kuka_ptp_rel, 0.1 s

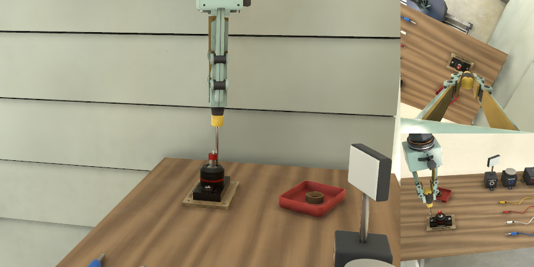R joints 30 41 88 0 51 44, 775 -426 1052, 1 0 -100, 96 28 1, 30. Torso joints 161. Camera -237 -620 1234, 94 21 -25, 22 -98 0

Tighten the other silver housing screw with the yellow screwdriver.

GRIP(21.1)
